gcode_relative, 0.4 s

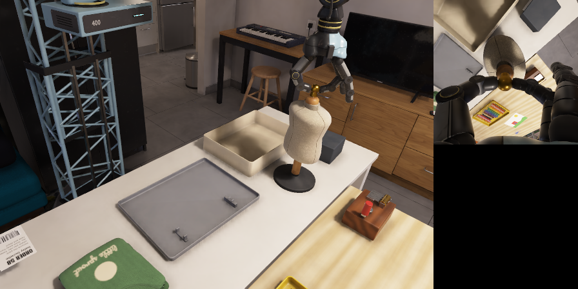R 937 139 344, 2 1 -100, 87 50 2, 22, tips 0 -25 158, 30 95 176, 0 20 160, -30 95 176. Camera 1141 -762 717, -43 71 -55, 84 54 4

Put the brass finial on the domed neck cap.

G91 G1 X0.2 Y-0.9 Z-0.2 A0.5 B0.0 C-38.5 S7.1
